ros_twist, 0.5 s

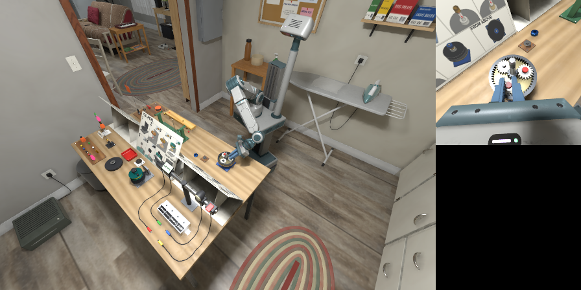R 526 324 903, 66 -30 -69, -41 -91 0, 13. Base. Camera 1014 924 1811, -38 -58 -72, -84 55 -1

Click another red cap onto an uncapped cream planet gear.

twist: {linear: {x: 0.000, y: 0.001, z: -0.011}, angular: {x: 0.00, y: 0.00, z: 0.00}}
gripper: {position: 0.000}
cmd_vel: {linear: {x: 0.000, y: 0.000}, angular: {z: 0.000}}
